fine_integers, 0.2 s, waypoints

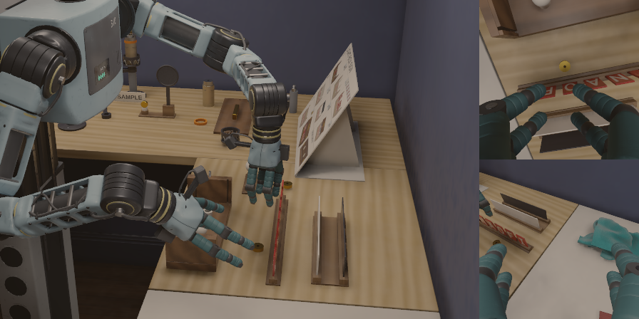R 451 -323 227, 67 47 -57, 57 -82 0, 112, tips 19 -66 131, 19 66 131, -19 66 131, -19 -66 131. L 477 -41 157, 0 0 -100, 13 99 0, 28, tips 19 22 131, 19 -22 131, -19 -22 131, -19 22 131. Base. Camera 669 -1361 895, -17 88 -44, 98 19 1
45124,-32306,22695,-24443,-7668,-12752,11170,1857,-6595,13112,1857,6581,13117,-1857,6583,13116,-1857,-6583,13116,47653,-4064,15715,2037,31346,-26,2827,1898,2235,13134,1857,-2212,13088,-1857,-2206,13086,-1857,2198,13106,0,0,0

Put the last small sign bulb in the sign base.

45135,-32299,22700,-24471,-7726,-12819,11170,1857,-6583,13117,1857,6567,13123,-1857,6567,13123,-1857,-6567,13123,48970,134,15613,-4273,31127,-16,2834,1899,2251,13130,1857,-2242,13082,-1857,-2235,13081,-1857,2251,13101,-34,13,0
